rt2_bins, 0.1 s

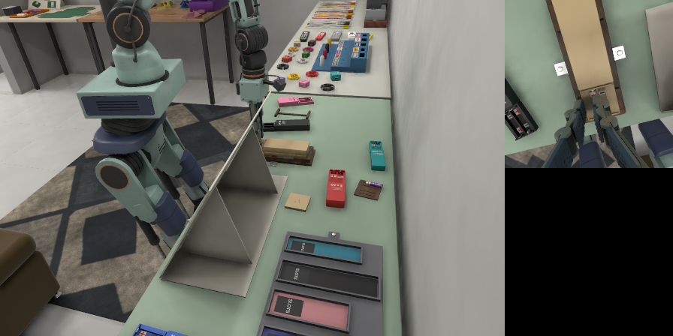R 349 8 60, 1 0 -100, -17 -99 0, 14. Base. Camera 472 -951 588, -13 82 -56, 99 11 -6

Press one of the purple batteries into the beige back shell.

0 128 128 127 129 129 128 230 128 128 128
